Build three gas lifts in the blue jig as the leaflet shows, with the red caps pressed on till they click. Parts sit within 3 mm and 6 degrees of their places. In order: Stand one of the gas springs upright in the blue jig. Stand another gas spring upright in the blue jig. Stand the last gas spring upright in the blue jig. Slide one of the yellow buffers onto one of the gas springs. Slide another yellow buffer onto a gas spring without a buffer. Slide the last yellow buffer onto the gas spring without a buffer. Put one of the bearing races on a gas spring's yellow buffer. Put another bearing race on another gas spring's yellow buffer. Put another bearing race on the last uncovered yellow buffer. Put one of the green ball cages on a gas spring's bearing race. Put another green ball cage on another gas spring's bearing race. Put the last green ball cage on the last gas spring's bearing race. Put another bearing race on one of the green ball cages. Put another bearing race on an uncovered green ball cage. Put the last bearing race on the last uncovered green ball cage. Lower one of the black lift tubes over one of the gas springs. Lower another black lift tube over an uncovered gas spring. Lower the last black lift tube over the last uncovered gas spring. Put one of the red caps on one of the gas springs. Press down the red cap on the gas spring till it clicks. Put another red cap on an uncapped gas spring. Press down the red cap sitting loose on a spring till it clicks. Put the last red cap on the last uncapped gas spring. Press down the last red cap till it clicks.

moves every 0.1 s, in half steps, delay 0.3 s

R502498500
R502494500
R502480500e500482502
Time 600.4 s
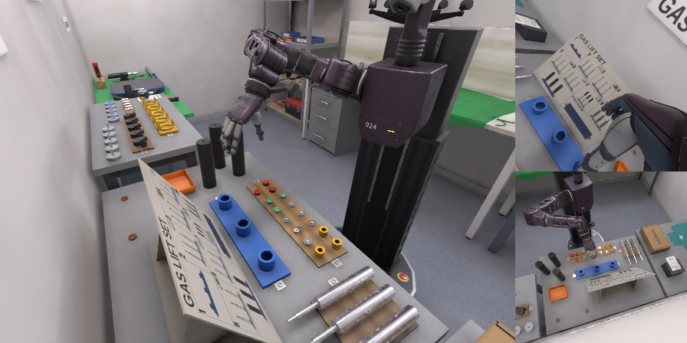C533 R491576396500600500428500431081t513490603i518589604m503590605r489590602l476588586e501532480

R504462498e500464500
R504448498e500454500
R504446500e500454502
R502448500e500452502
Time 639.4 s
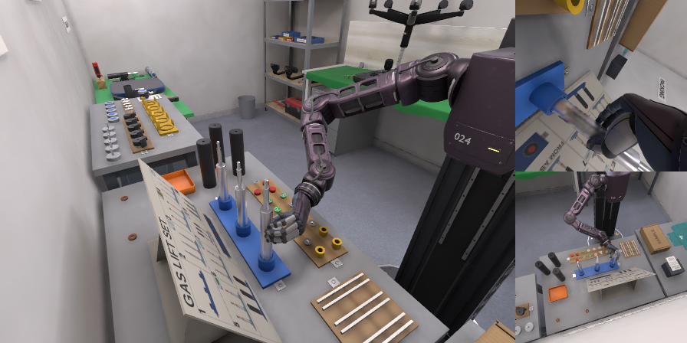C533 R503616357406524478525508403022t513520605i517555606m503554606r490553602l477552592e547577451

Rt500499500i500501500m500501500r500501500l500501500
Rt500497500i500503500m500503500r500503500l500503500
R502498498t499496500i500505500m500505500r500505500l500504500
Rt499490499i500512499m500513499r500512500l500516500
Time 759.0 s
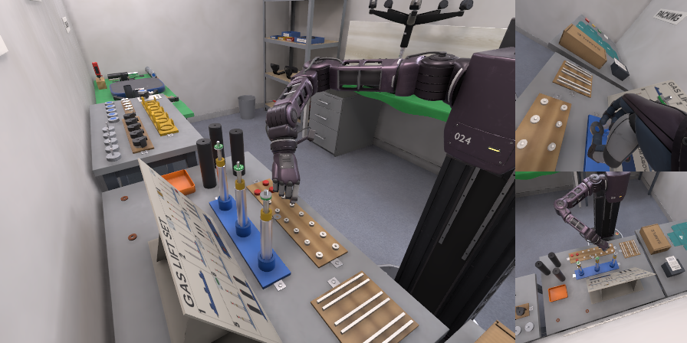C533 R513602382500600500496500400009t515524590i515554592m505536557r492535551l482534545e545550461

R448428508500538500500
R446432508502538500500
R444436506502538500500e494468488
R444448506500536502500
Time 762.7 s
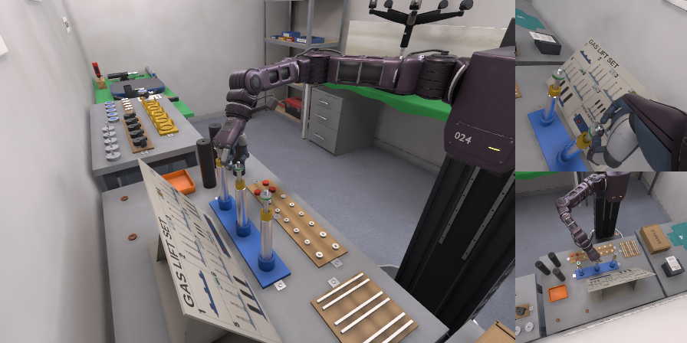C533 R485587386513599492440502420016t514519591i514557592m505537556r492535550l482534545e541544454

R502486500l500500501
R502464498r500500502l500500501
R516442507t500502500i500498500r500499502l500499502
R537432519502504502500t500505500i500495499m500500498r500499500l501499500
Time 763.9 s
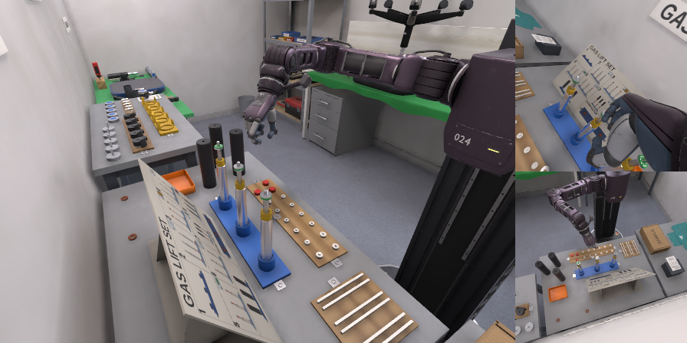C533 R505583399507600494430501429017t514518590i514560591m505537562r492534555l482533550e555543474

R514614506504514504500
R512614504504512504500
R512612502506512504500e485526481
R512606504506512504500
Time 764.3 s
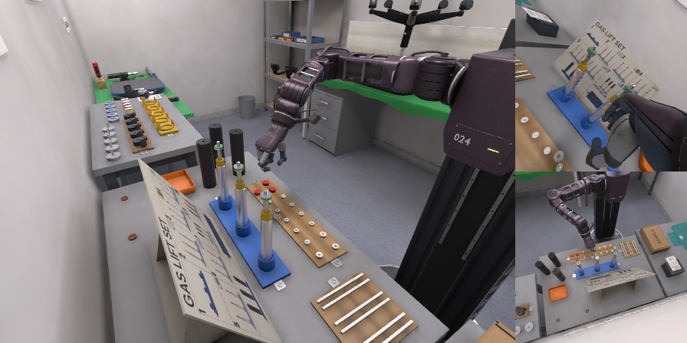C533 R508606401504600497423501436018t514518590i514560591m505537562r492534555l482533550e556549475

R510588502504510506500
R508564502502508504500
R504536500
R502514500
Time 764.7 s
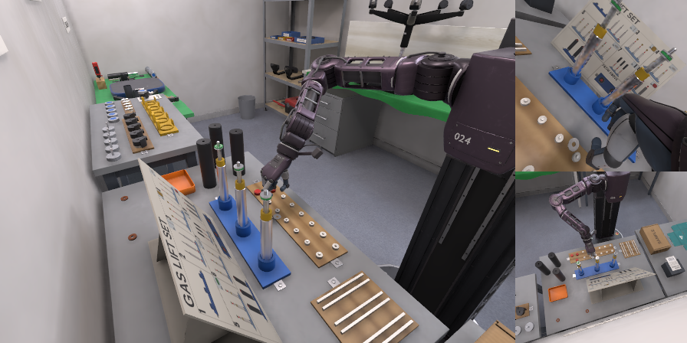C533 R510626402502600500418501442018t514518590i514560591m505537562r492534555l482533550e553555471

hold
hold
hold
hold
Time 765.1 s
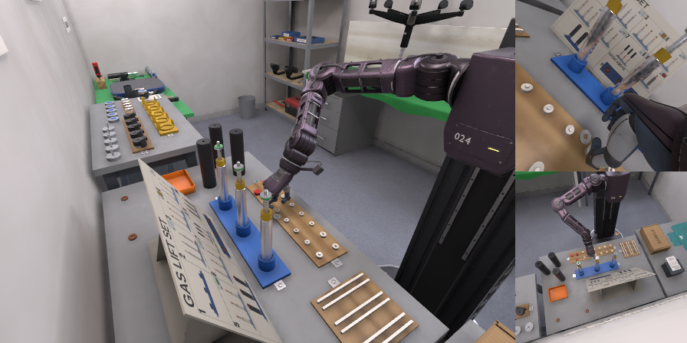C533 R511633402500600500417500444018t514518590i514560591m505537562r492534555l482533550e553557470

hold
R500500500
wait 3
R500512498
R500528498
R500542498
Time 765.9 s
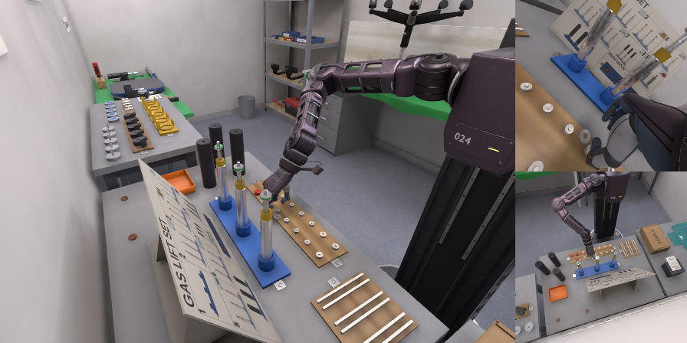C533 R511633402500600500417500444018t514518590i514560591m505537562r492534555l482533550e553557470

R502546496
R502538498
R502524498500500502500t501505500i501496500
R500512498
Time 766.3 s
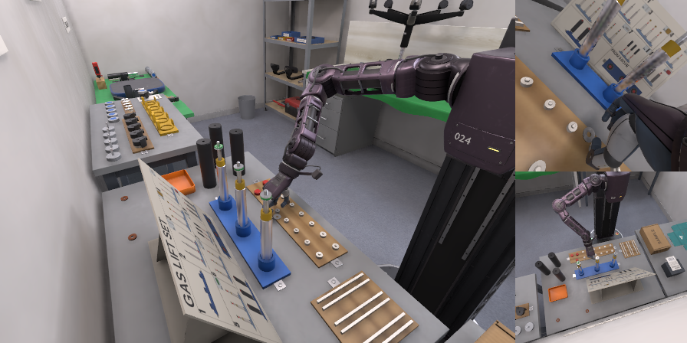C533 R510640402500600500417500444018t514518590i514560591m505537562r492534555l482533550e552561468

R500506500i500496500
Ri500496500
Rt500502500i500496500
Ri501496500
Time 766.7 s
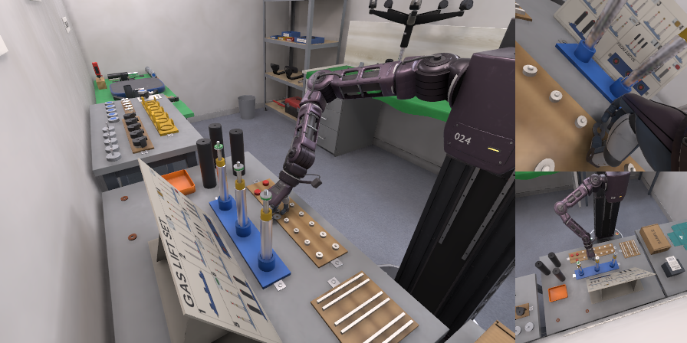C533 R510644402500600500417500444012t514522590i515557591m505537562r492534555l482533550e551563467

R502500498t499499500i500499500
Rt500502499i501497499m500500498r500500498l500500498
Rm500500497
Rt501505499i501496499r500500497
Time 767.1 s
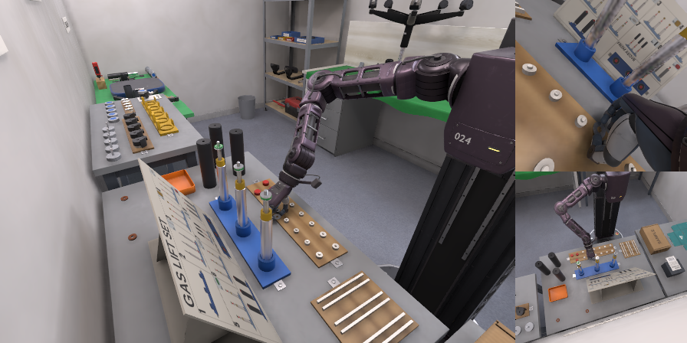C533 R510644402500600500417500444010t515523591i515554591m505537562r492534555l482533550e551563467

R502492498i500496499m500500497l501500498
R500478498m500500497r500500498
R498454500i500496498r500500498l501500498
R494432502m500500497r500500498l500500498
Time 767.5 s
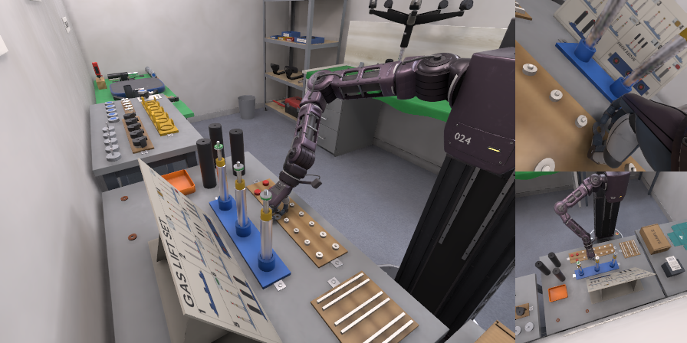C533 R511644402500600500417500444009t514523591i515554591m505537559r492534552l482533547e551563467

R484414503500498500500r500501498
R472402507500496500500t501505498i501496499e507452518
R462396511500496500500
R458394513500494500500
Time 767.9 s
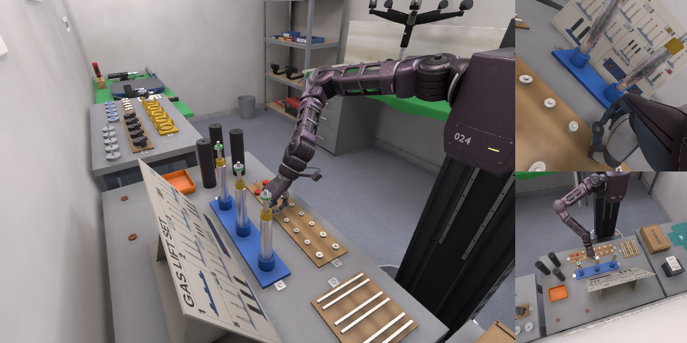C533 R509631402500600500417500444009t515523591i515553591m505537555r492534550l482533545e553557470

R456394512500494500500m500501499r499501499l500501499
R453394514502494500500
R453396514502494500500
R452398512500494500500
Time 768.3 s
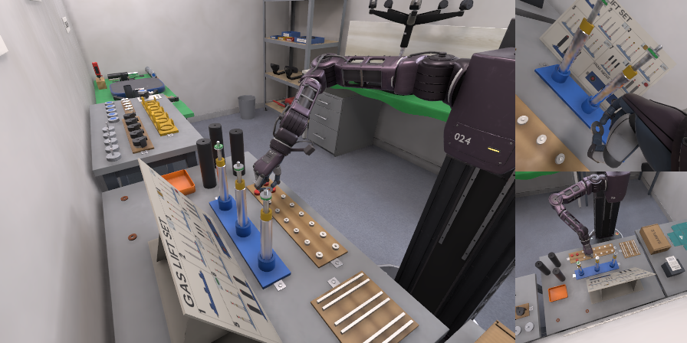C533 R501613405499600500419499441009t515524591i515554592m505537555r492534549l482533545e554549473

R445402514500494500500
R437408518500492500500
R429424522500492500500e471472465
R421444523500494500500
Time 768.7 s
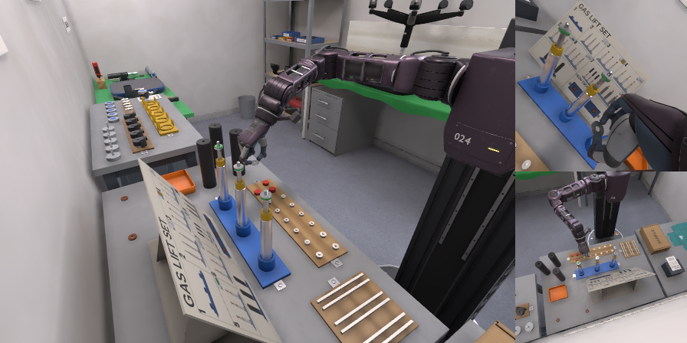C533 R491592408500600500421500438010t515524591i515554592m505538554r491535549l482534544e553544472

R427464521502496500500
R443486516502496500500
R466496509
hold
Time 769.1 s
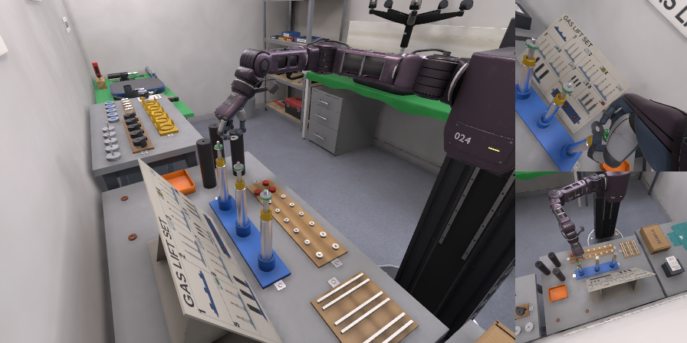C533 R475577413501600500425500434010t515524591i515554592m505538554r491535549l482534544e547539464

R500500502500500502500
hold
hold
hold
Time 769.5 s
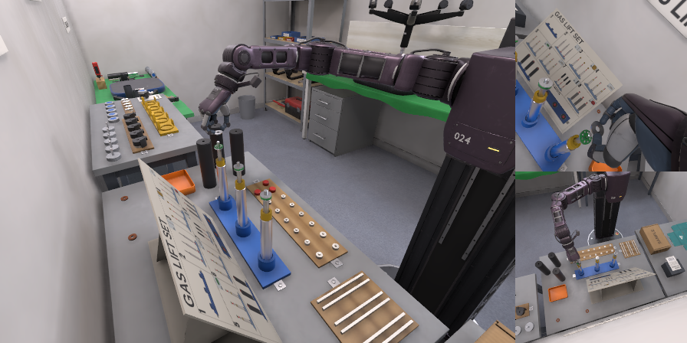C533 R470577414501600500426501433010t515524591i515554592m505538554r491535549l482534544e545539461

hold
hold
hold
R504498498
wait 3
R500514502496500504500
R496528504492500506500
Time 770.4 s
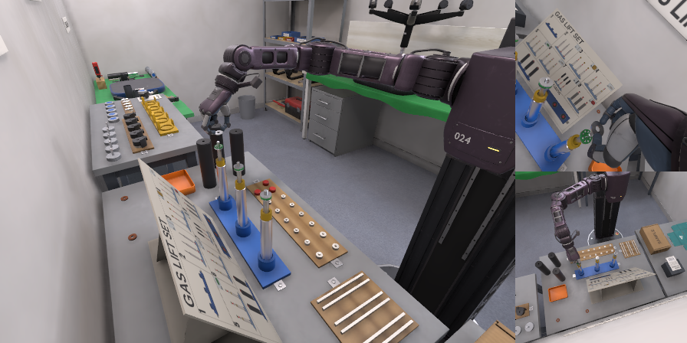C533 R470577414500600500426500433010t515524591i515554592m505538554r491535549l482534544e545539461

R496532504
R498524500496500502500
R502516498498500502500
R502512498
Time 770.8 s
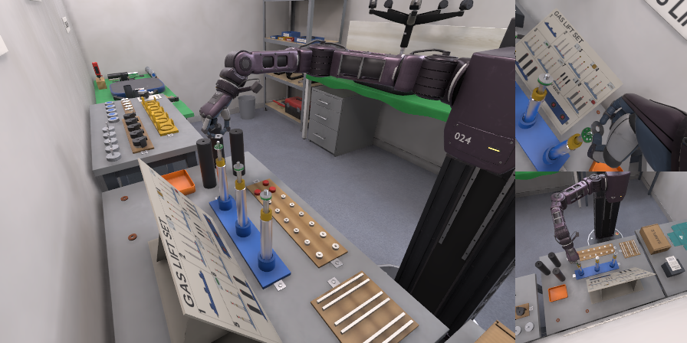C533 R469582415498600496426496433010t515524591i515554592m505538554r491535549l482534544e546542462

R502514498
R502516498t500503499i500496498
Rt500501500i500499500
R502504498t500499500i500501500
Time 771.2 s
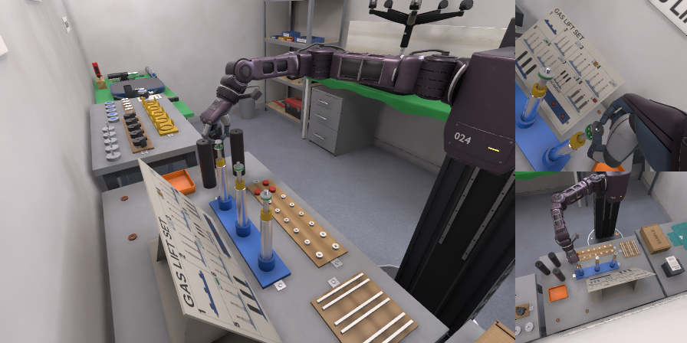C533 R469585415497600495426495433010t515524591i515554592m505538554r491535549l482534544e546543463

Rt500497500i500504500
Rt500494500i500506500
Rt499493501i499508500m500499504r500500502l500500501
R504498500t499495500m500500505
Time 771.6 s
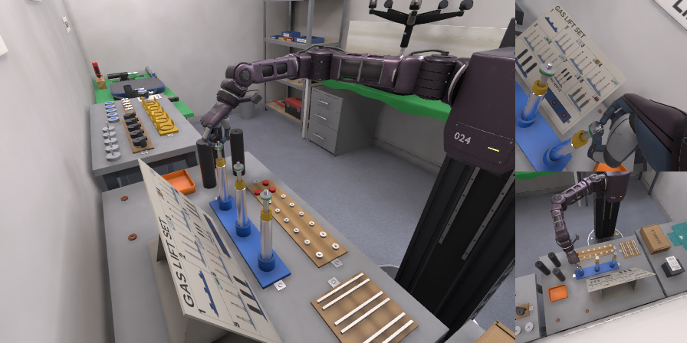C533 R469587415497600495426495433012t515522591i515556592m505538554r491535549l482534544e546544463

Rm500500505r500499505l500499504
Rm500500505
R502484498r500499504l500500503
R502462498l500500501
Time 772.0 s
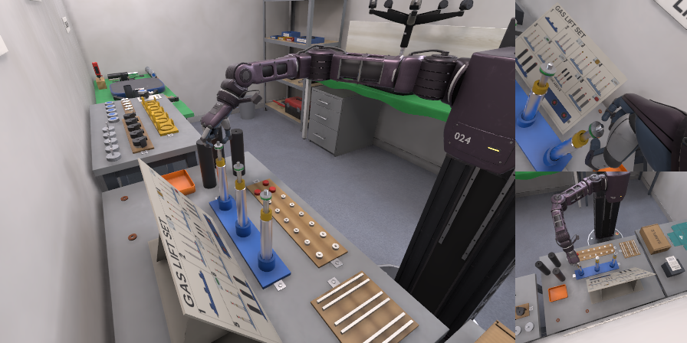C533 R469587415497600495426495433021t514516591i514562592m505537559r491534552l482534547e546544463

R502448498l500500501
R504450498r500500501
R502464498
R502482500l501500501
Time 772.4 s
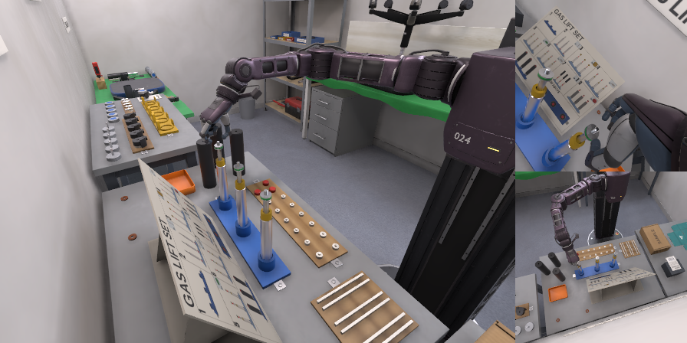C533 R469580415497600495426495433021t514516591i514563592m505537562r491534555l481533549e546542463

hold
hold
hold
R502496498e498492498
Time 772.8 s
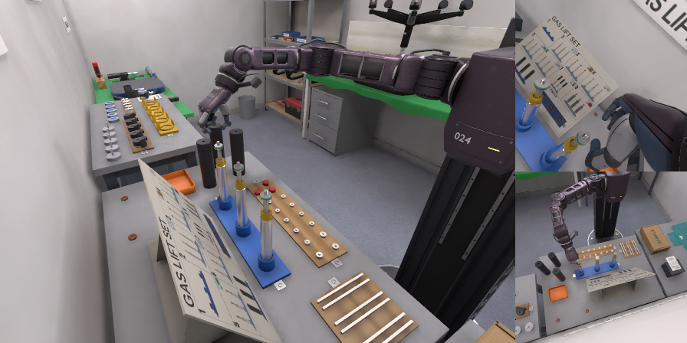C533 R469577415497600495426495433021t514516591i514563592m505537562r491534555l482533550e546541462

R502488498e500484500
R504476498e500474500
R504464498e500468500
R504452498e500464500
R502448498e500458500
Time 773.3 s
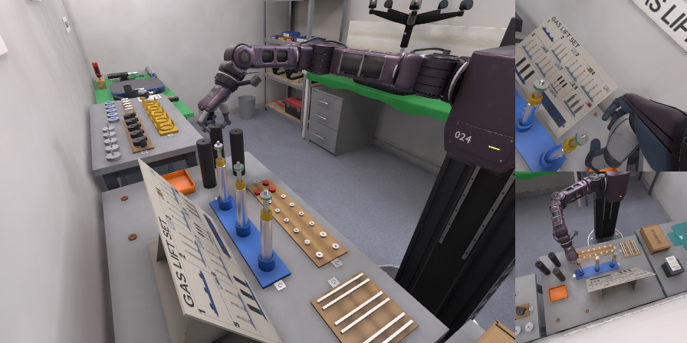C533 R469574415497600496426495433021t514516591i514563592m505537562r491534556l482533550e546538462

R502450498e500454500
R502454498e500454500
R502452498e500452500
R504448498e500452500
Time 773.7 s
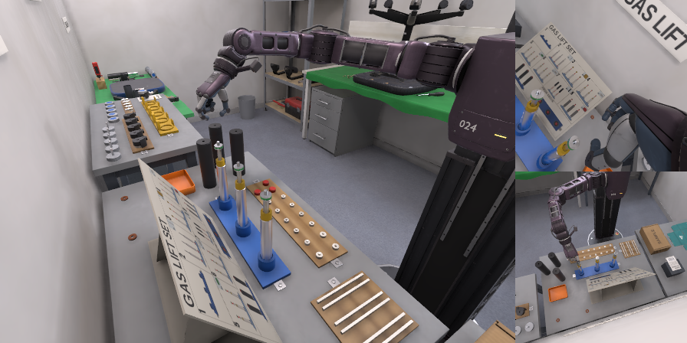C533 R469565415497600495426495433021t514516591i514563592m505537562r491534556l482533550e546529462

R504454498e500458500
R504460498e500462500
R502466500e502466502
R502462500e502460502
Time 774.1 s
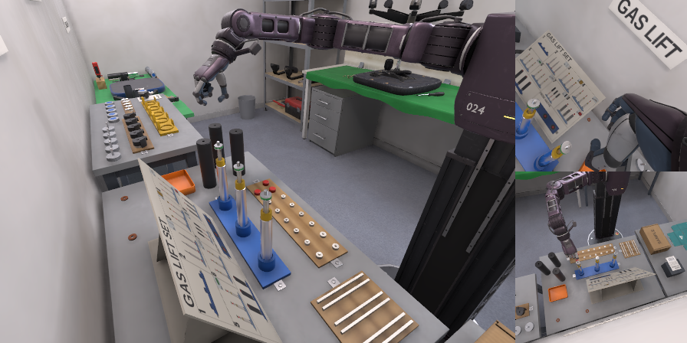C533 R469554415497600496426495433021t514516591i514563592m505537562r491534556l482533550e546520462

R502458500e500458500
R502456498e500460500
R502456498e500460500
R504454498e502456502
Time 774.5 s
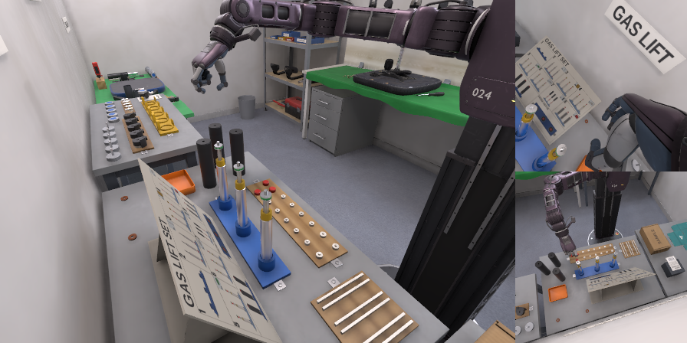C533 R469548415497600495426495433021t514516591i514563592m505537562r491534556l482533550e546512462

R504452498e500454502
R504452498e500454500
R502458498e500458500
R502466498e500460502
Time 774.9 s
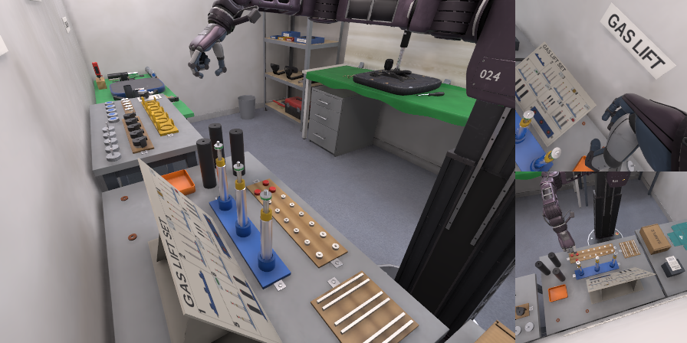C533 R469537415497600495426495433021t514516591i514563592m505537562r491534556l482533550e546503462

R502480498e502476502
Re500488500
hold
hold
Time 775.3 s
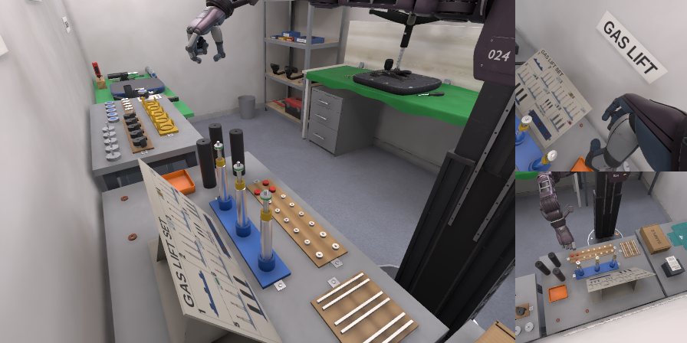C533 R469532415497600496426495433021t514516591i514563592m505537562r491534556l482533550e546495462

hold
R504496498
B500497500
B501490501
B501481503
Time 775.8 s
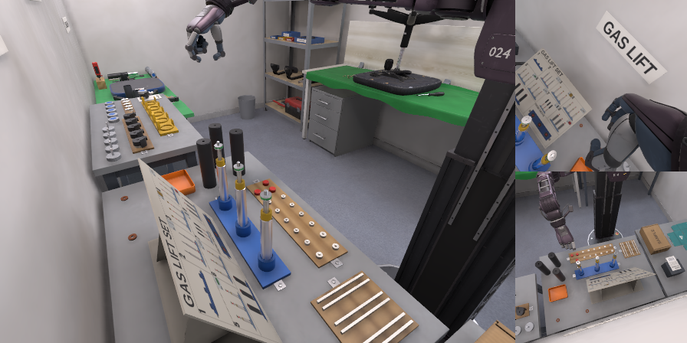C533 R469532415497600495426495433021t514516591i514563592m505537562r491534556l482533550e546495462

B501472504
B502464504
B503458505
B503454506
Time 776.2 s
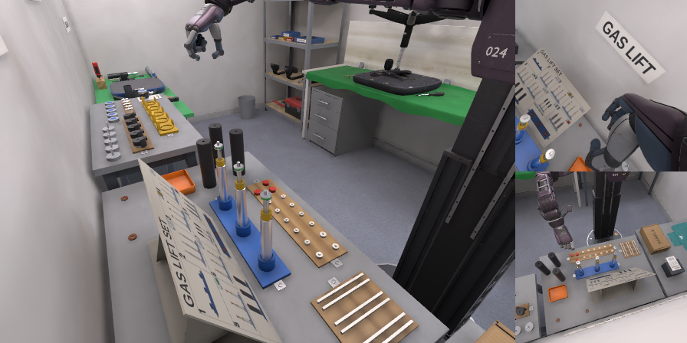C533 R465531419497600496426495433021t514516591i514563592m505537562r491534556l482533550e542495468

B502450507
B502447507
B503445507
B503446506
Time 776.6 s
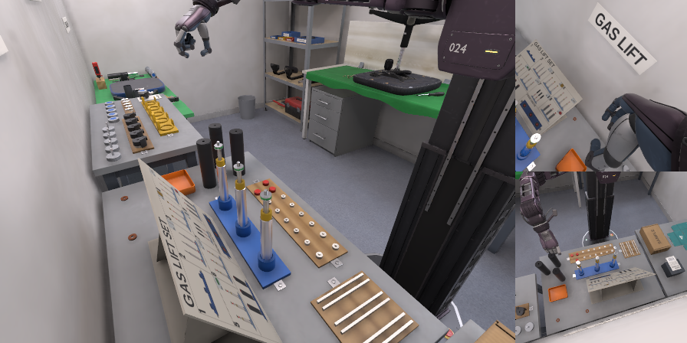C533 R456532432497600495427495432021t514516591i514563592m505537562r491534556l482533550e530495484

B503447506
B503450507
B503454506
B502459505
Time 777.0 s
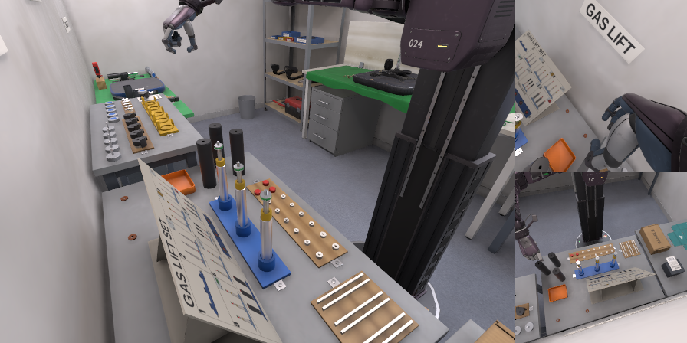C533 R443532449497600495429495430021t514516591i514563592m505537562r491534556l482533550e516495502

B501467504
B501474504
B501482502
B501491501
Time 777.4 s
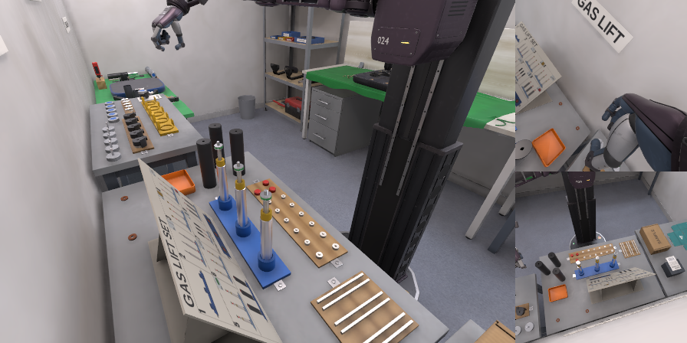C533 R432532463498600495430495429021t514516591i514563592m505537562r491534556l482533550e505495516

hold
hold
hold
hold
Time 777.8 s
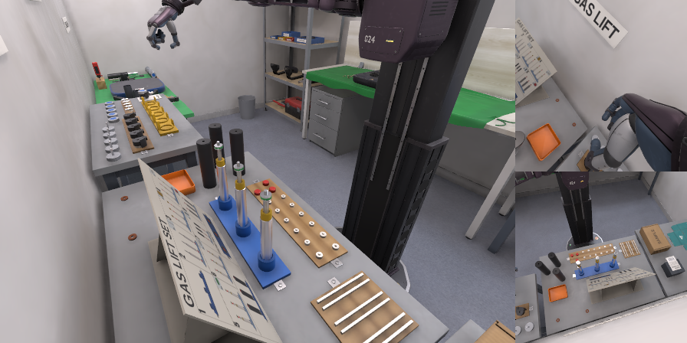C533 R428532467498600495430495428021t514516591i514563592m505537562r491534556l482533550e502495519

hold
hold
hold
hold
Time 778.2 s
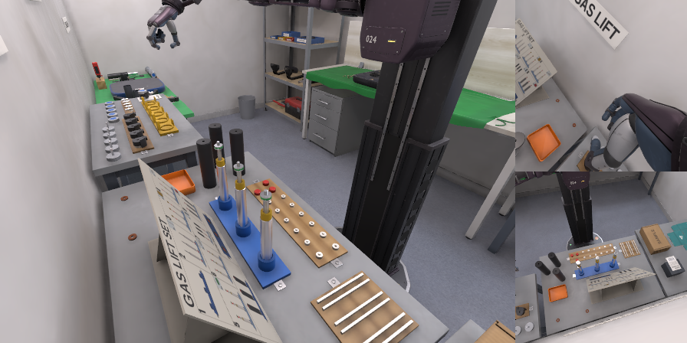C533 R429532466497600495430495428021t514516591i514563592m505537562r491534556l482533550e502495519

hold
Rt500498503i500503504m500500504
Rt500492510i501511511m499504520
Rt500482513i503520512m499524537
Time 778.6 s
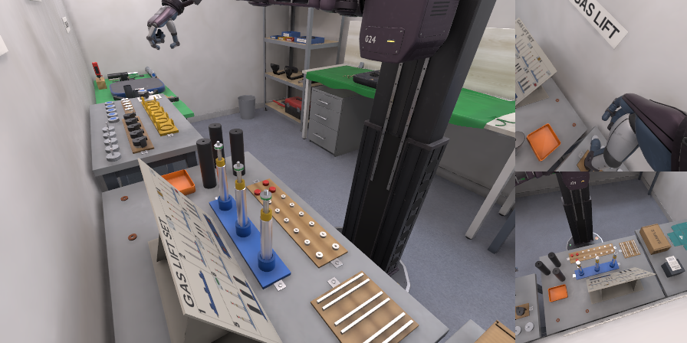C533 R429532467498600495430495429021t514516591i514563592m505537562r491534556l482533550e502495519

Rt499477509i504521507m499544537
Rt499481503i504512502m500545523
Ri504504500m502533507
Ri502502500m501516500
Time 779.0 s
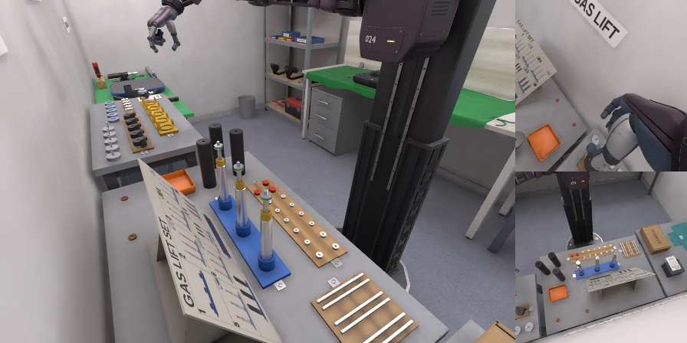C533 R429532467498600495430495428057t514500604i516582604m504556598r491534556l482533550e502495519

Ri501503500m501507500
hold
hold
hold
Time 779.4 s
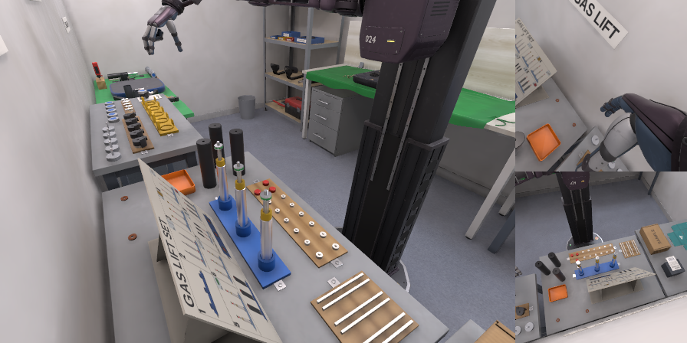C533 R429532467498600495430495428081t513489603i520588604m505589605r491534556l482533550e502495519

R514518504500492500500t500509501i500489501m500491500
R524542511502484500500i500488501m500488500
R537568517502476500500t500508501i500494501
R545584520502468500500t500505500i500497500
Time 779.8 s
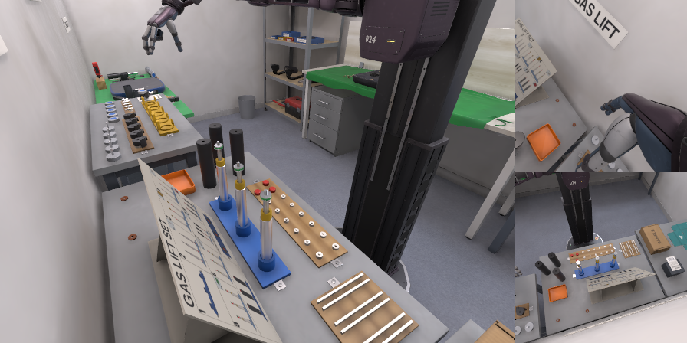C533 R430534467498600495433495426078t513494604i519583605m505585605r491534556l482533550e502495520

R551596524502464500500t500505501m500499500
R553600524502462500500t500508501i500495500m500498500r500500498l500500498
R553600524504462498500t500503500i500501500r501500500l500499500
R553600524504462498500t500499500i501501500m500499500
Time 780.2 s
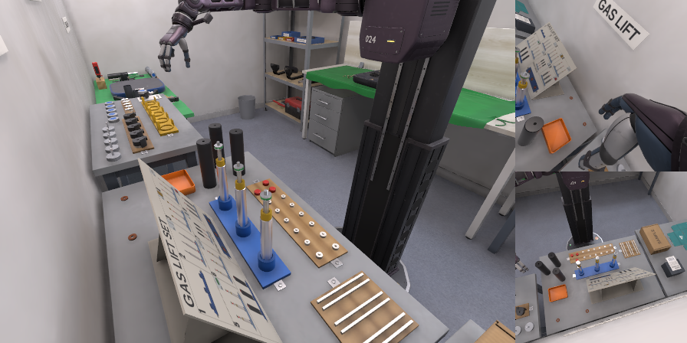C533 R437549471498600497448496415065t513500605i519578606m505578605r491534556l482533550e506502526

R553598522502462500500r500500501l500500501
R553598524502462500500m500501500l500500501e504526502
R549594524504464500500
R543584520504468500500
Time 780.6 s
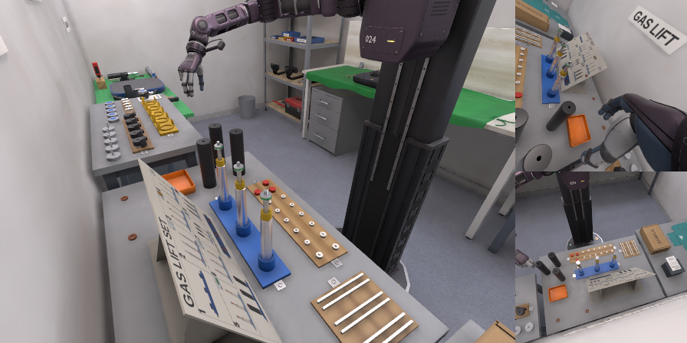C533 R448570476499600498472498404063t513502605i520578606m505577605r492534555l482533549e509509529

R535566515502476500500
R526544509502482500500
R514520504
R506506500
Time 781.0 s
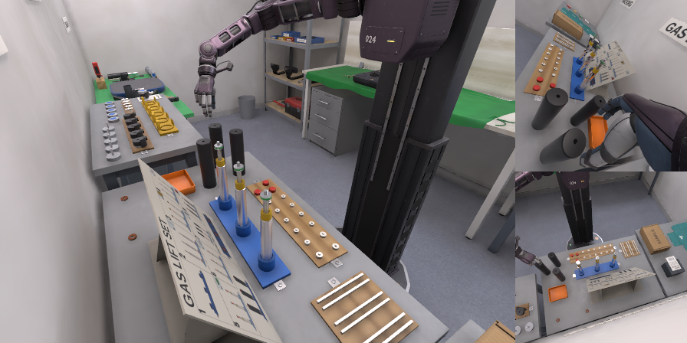C533 R457588481500600500495500400064t513501605i520578606m505578605r492534556l482533550e509514528

hold
hold
R498514498
R494532498
R494544498
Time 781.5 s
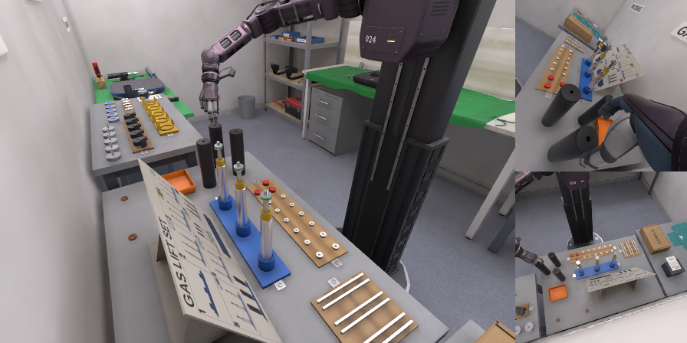C533 R458590481500600500498500400064t513501605i520578606m505578605r492534556l482533550e509515528

R496546498500500500500
R500538498
R502526500t500502500i500496500m500495500
R502514500500500500500
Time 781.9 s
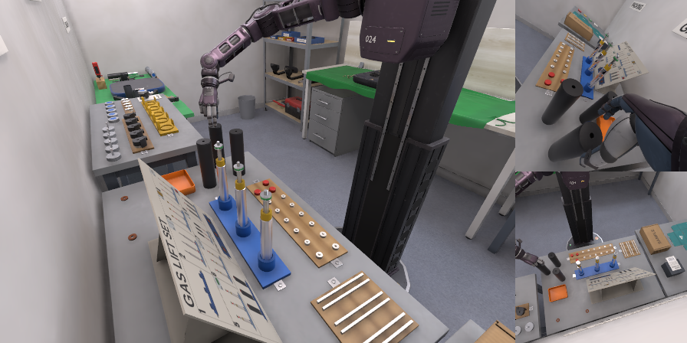C533 R456598481500600500498500400064t513501605i520578606m505578605r492534556l482533550e507520524

Rm500495500
R502500498t500502500i500496500m500495500
Rt500502500i500496500m500495500
Ri500496500m500495500
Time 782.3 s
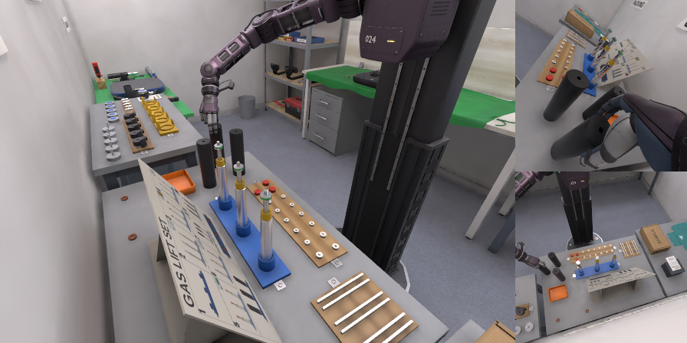C533 R456602481500600500498500400059t513503605i520575606m505574605r492534556l482533550e507523522

Rt500502500i500496500m500495500
Rt500502500i500495500m500495500
Rt500502500m500500499
Rt500502500i500495500m500501500
